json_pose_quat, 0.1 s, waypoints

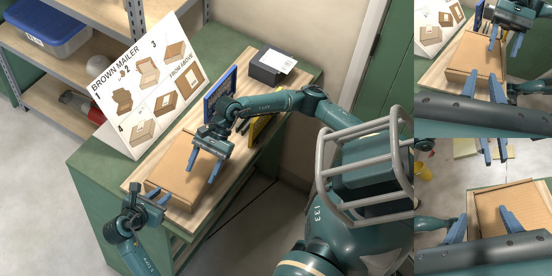R 482 41 120, -2 71 -71, 100 7 4, 65. L 524 167 136, 6 -88 -47, -100 -8 1, 24. Base. Camera 4 695 1393, 34 -49 -81, -82 -57 0
{"right": {"position": [0.482, 0.041, 0.120], "rotation": [0.265, -0.625, -0.680, -0.276], "gripper": 0.065}, "left": {"position": [0.524, 0.167, 0.136], "rotation": [0.352, 0.631, -0.581, 0.374], "gripper": 0.024}, "base": [0.000, 0.000, 0.000]}

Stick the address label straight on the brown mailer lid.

{"right": {"position": [0.508, -0.023, 0.153], "rotation": [0.265, -0.624, -0.681, -0.277], "gripper": 0.056}, "left": {"position": [0.536, 0.155, 0.139], "gripper": 0.015}, "base": [0.000, -0.001, 0.000]}
